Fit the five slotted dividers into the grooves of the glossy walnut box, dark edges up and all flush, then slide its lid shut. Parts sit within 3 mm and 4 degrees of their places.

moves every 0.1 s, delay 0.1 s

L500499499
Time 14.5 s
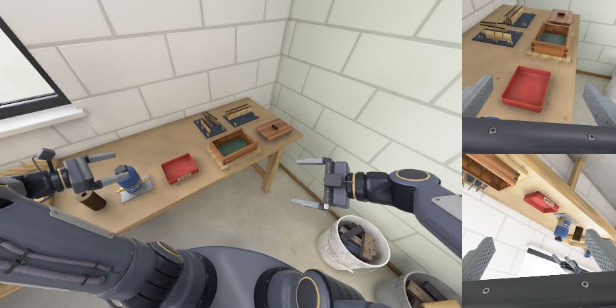C547 R547602314428554545476541412110e572538219 L402606335566536566570503429110e419539265

R500500499 B503499503
B509495511
R501500500 L501500501 B518491523
B529486535
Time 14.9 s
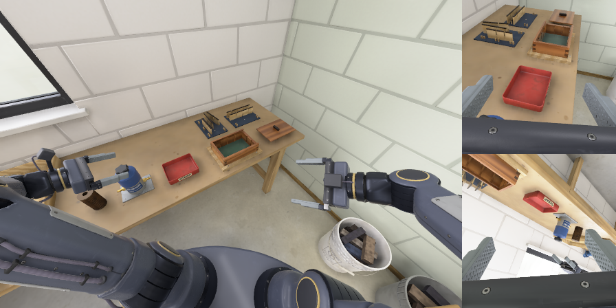C547 R547602314429554545476541412110e572538218 L402606335566536566570503429110e419539266

B538483545
B546479555
B553477563
B559475570
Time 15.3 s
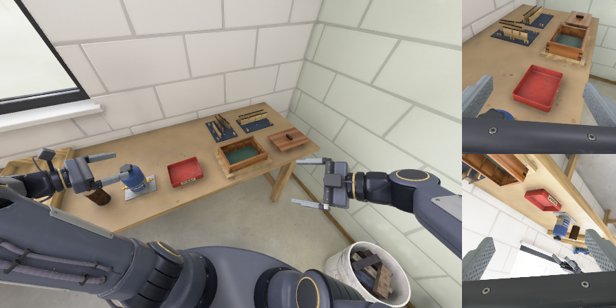C547 R547602314429554545476541412110e570538215 L402606335566536566570503429110e418539265

R501500501 B563473575
B565472578
B567472580
B567472580
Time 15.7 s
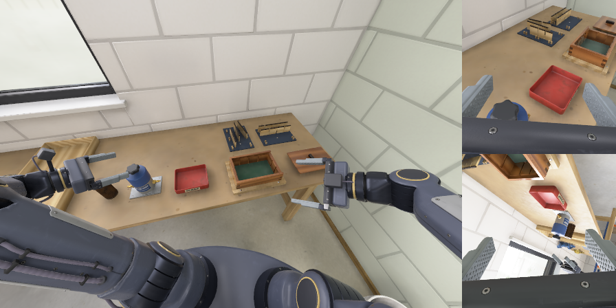C547 R547602314428554545476541412110e571538219 L402606335565536566570504429110e418539266

B565473576
B559475570
B555476566
B546479556
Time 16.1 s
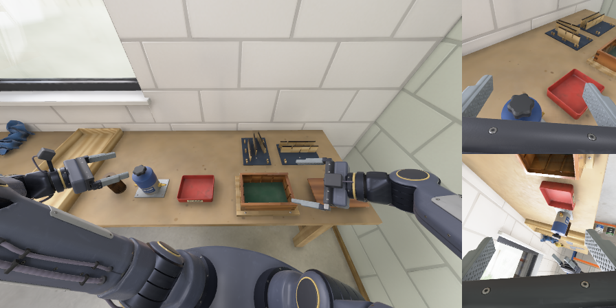C547 R547602314428554545476541412110e569538215 L402606335565536566570503429110e417539265

B540482548
B531486537
B522489527
B512494515
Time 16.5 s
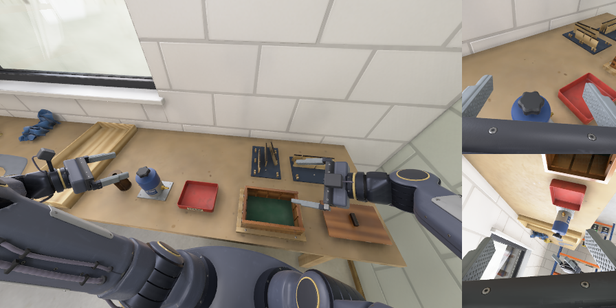C547 R547602314428554545476541412110e570538217 L402606335565536566570503429110e418539265

hold
hold
hold
hold
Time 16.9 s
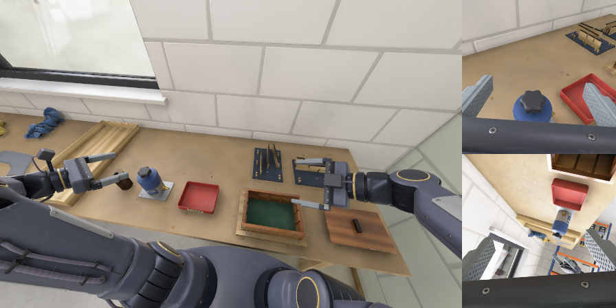C547 R547602314429554545476541412110e572538219 L402606335566536566570503429110e419539266

hold
hold
hold
R501501502500499498460
R501503506501498495460
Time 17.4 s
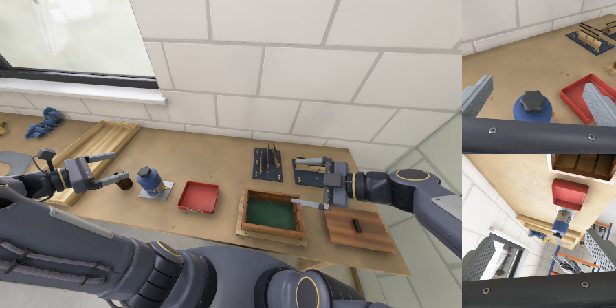C547 R547602314429554545476541412110e572538219 L402606335566536566570503429110e419539266

R501508515502495487460
R502514524503491479500
R503521534504487472460
R504524540505485468460
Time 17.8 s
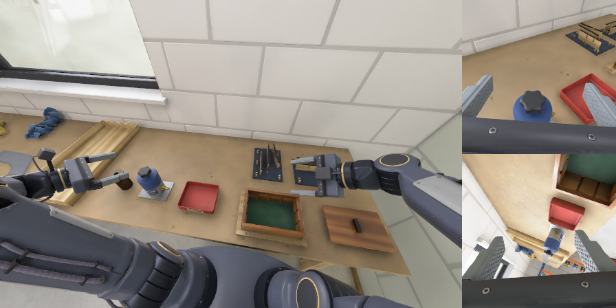C547 R548606322438567540494547412077e575537225 L402606335566536566570503429110e419539266

R503526544506483466460
R502528546507480466464
R501530548507478467500
R499531549507477468500
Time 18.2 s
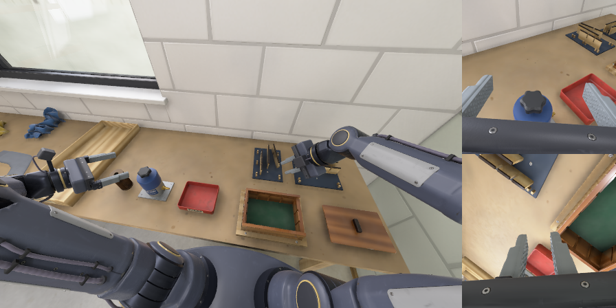C547 R549618340465588533539546420020e581537245 L402606335565536566570503429110e419539265

R496532549507476470500
R493535551507474471500
R490537552507472472500
R487537551506472474500
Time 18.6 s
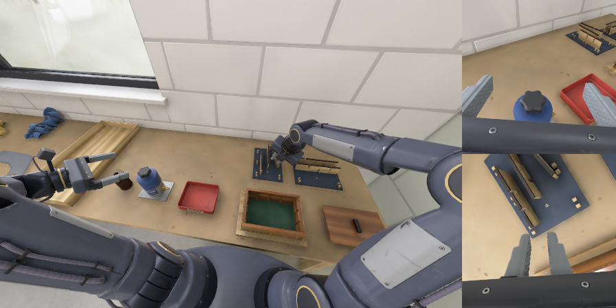C547 R547631361491594534579527445020e579542272 L402606335565536566570503429110e419539265

R485536546506473477500
R485532539505476481500
R490522525504483488500
R495511513503491494500
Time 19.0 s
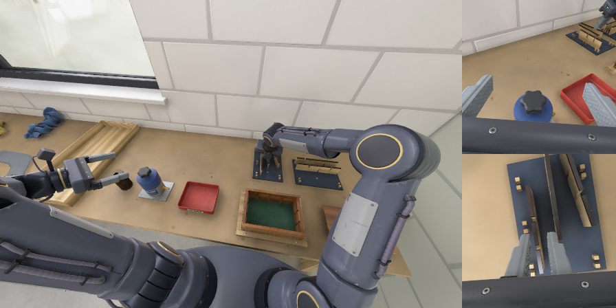C547 R540645379506592540598503479020e568550294 L402607335565536566570503429110e419538265

hold
hold
R502499499500500500500
hold
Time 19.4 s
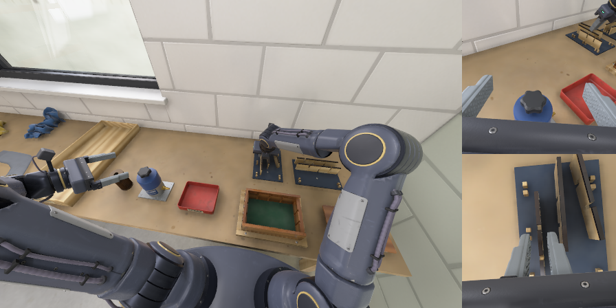C547 R539647381507591542599500484020e566553297 L402606335566536566570503429110e419539265

R501500499
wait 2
R501499498
R502499498
hold
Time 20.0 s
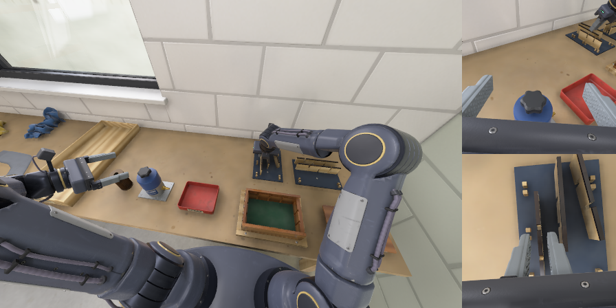C547 R539647381507591542599500484020e566553297 L402606335566536566570503429110e419539265

hold
hold
R500503499
R500508498
R500515498
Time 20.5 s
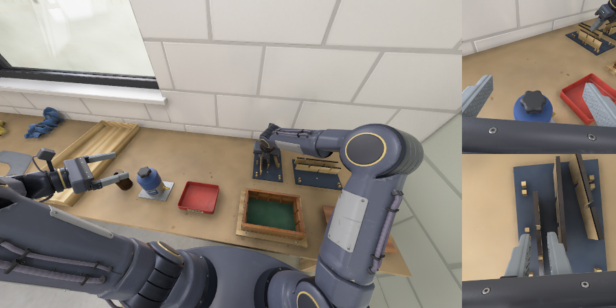C547 R540648381507591542599500484020e566553298 L402606335566536566570503429110e419539265

R500517499
R500519499
R501517499
R501513499
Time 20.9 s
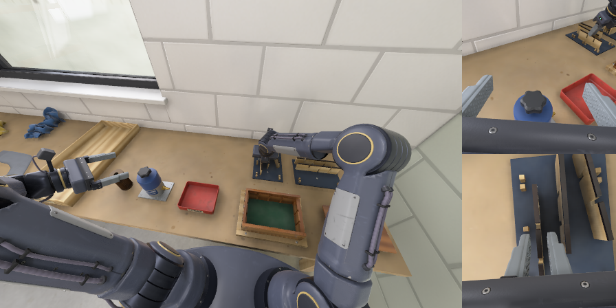C547 R540656381507591542599500484020e564555301 L402606335566536566570503429110e419539265

R500509499
hold
hold
R501499499
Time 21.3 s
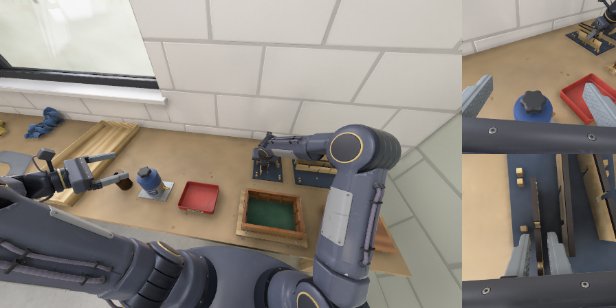C547 R539659381507591541599500484020e563556302 L402606335566536566570503429110e419539265

R501499499500500500480
hold
hold
hold
hold
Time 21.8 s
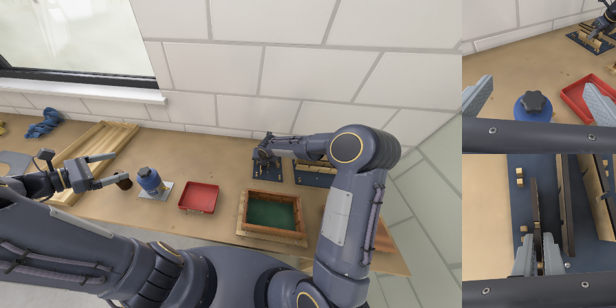C547 R539659381507591541599500484005e563556302 L402606335566536566570503429110e419539265

hold
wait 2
R501494499
R501487499
R501473499
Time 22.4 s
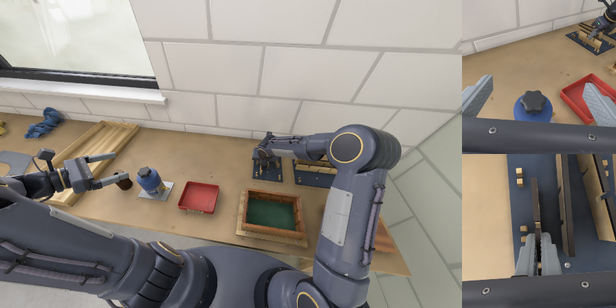C547 R539658381507591541599500484005e563556302 L402607335566536566570503429110e419539265

R500461498
R500453496
R500455490
R500464475
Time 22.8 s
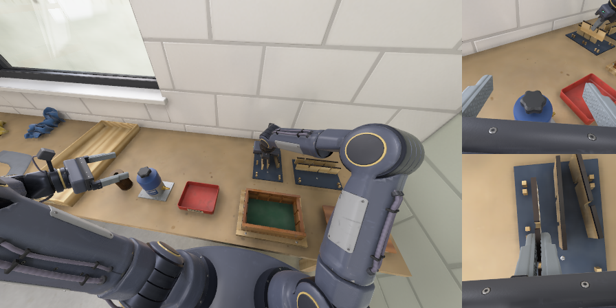C547 R539645380507591542599500484005e566551296 L402606335566536566570503429110e419539265

R500477457
R500488443
R500495435e512481455
R500500432
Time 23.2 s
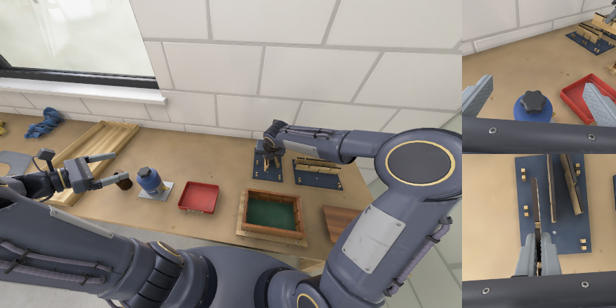C547 R539633365507590542599500484005e569542281 L402606335566536566570503429110e419539265

R500501431
R499501431
R499501432
R500500435
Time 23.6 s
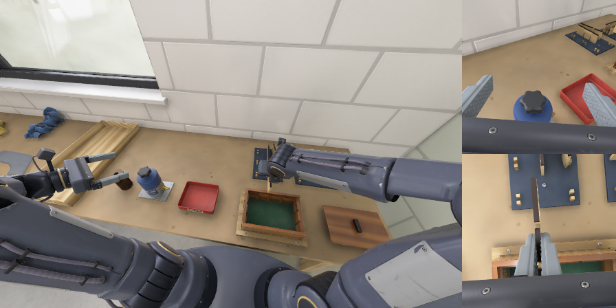C547 R538633335507590542599500484005e575536256 L402606335566536566570503429110e419539265

R500501439
R500506456
R500510475
R500511489
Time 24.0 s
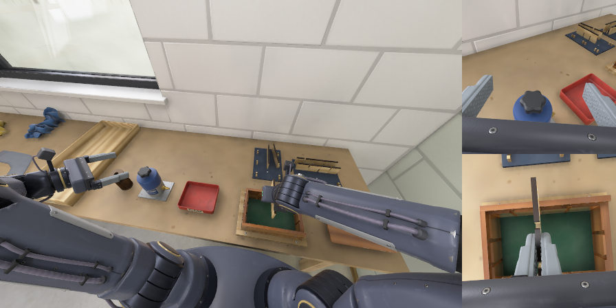C547 R538634315507590542599500484005e578536244 L402606335566536566570503429110e419539266

R500508496
R500505499
hold
hold
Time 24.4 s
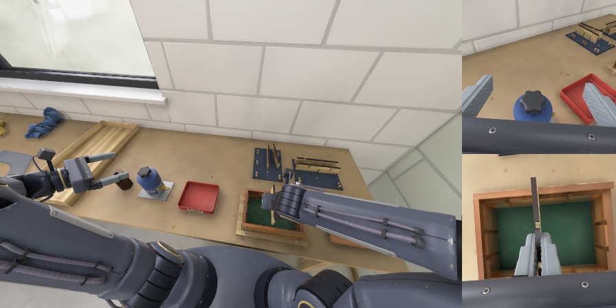C547 R538638312507591541599500484005e578536245 L402606335566536566570503429110e419539265

hold
R500503500496501501500
R500507500492501502500
R500510501491500502500
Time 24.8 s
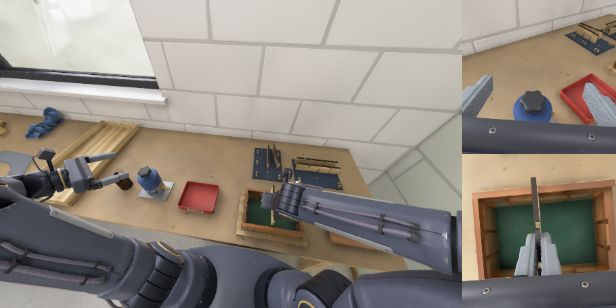C547 R538639313506593536599500483005e577536248 L402606335566536566570503429110e419539265

R501511501494500501500
R501511500496500500500
R501510500
R501507501502500500500
